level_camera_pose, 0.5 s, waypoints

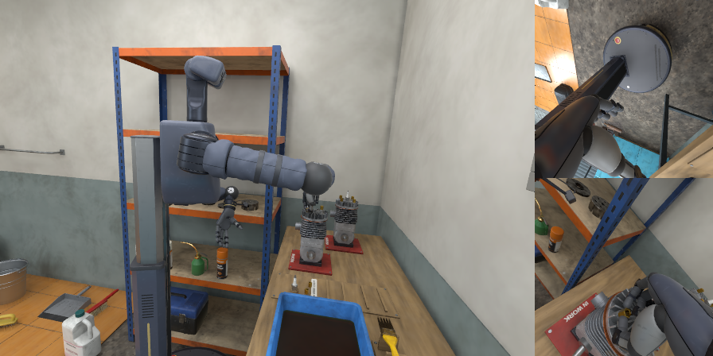R 196 348 1107, 0 100 0, -17 0 99, 4, tips 18 33 106, 18 61 107, 6 43 74, -10 41 66, -21 39 59. L -133 483 1114, 42 40 -81, 60 -80 -9, 96, tips 15 12 123, 21 -106 124, 4 -106 125, -13 -107 122, -28 -104 102. Base. Camera 602, 1 18 98, 100 -5 0
R549587527500600500483500599004t500500500i500500500m500500500r500500500l500500500 L467621528542540419560420491096t500500500i500500500m500500500r500500500l500500500 B500500500

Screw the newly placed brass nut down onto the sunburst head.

R549587527500600500526500596000t501508497i501494498m500500495r500500495l501501495 L467621529542540419559420491096 B500500501
